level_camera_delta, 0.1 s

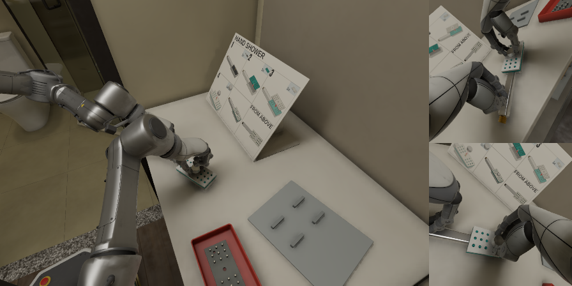R -85 516 415, -1 100 0, 83 1 56, 20, tips 16 32 134, 25 69 135, 7 68 134, -12 47 60. L -193 533 504, 1 100 0, -100 1 4, 0, tips 18 -46 132, 25 -55 134, 7 -55 133, -11 -47 60. Base. Camera 565, -4 71 71, 100 5 0

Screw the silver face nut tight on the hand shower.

R499501502499546498485t501513497i500494499m500498499r500500500 L499507500500500501500t500492498i500502499m500502499r500500500 B500500500
